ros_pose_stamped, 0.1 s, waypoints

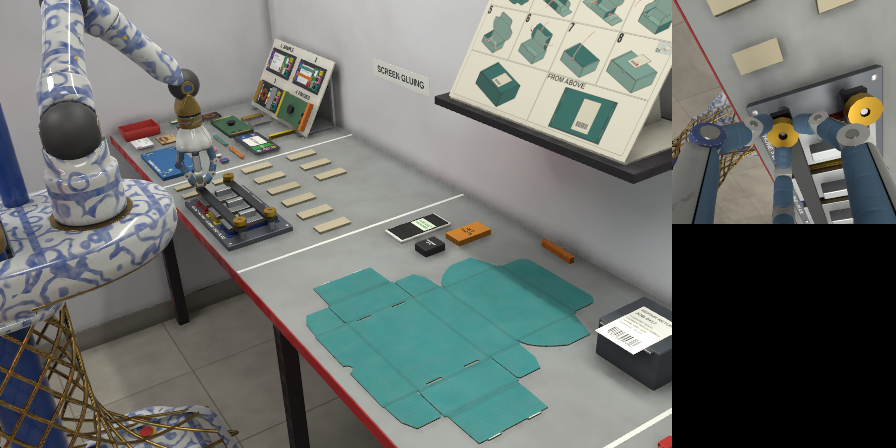R 372 281 66, 0 0 -100, 67 -74 0, 23, tips 0 -20 146, 16 9 146, -18 10 146. Base. Camera -121 -1381 808, 41 78 -47, 86 -50 -7
pose: {position: {x: 0.3716, y: 0.2809, z: 0.0659}, orientation: {x: -0.934, y: -0.358, z: 0.001, w: 0.002}}
gripper: {position: 0.0233}
thumb: {thumb_x: 0.0000, thumb_y: -0.0200, thumb_z: 0.1462}
index: {index_x: 0.0162, index_y: 0.0086, index_z: 0.1461}
middle: {middle_x: -0.0182, middle_y: 0.0097, middle_z: 0.1464}
base: {forward: 0.0000, left: 0.0000, turn_left: 0.000}

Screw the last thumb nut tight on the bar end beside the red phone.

pose: {position: {x: 0.3706, y: 0.2787, z: 0.0657}, orientation: {x: -0.994, y: -0.113, z: 0.000, w: 0.000}}
gripper: {position: 0.0091}
thumb: {thumb_x: 0.0000, thumb_y: -0.0127, thumb_z: 0.1433}
index: {index_x: 0.0050, index_y: 0.0065, index_z: 0.1410}
middle: {middle_x: -0.0081, middle_y: 0.0016, middle_z: 0.1410}
base: {forward: -0.0004, left: 0.0008, turn_left: 0.000}
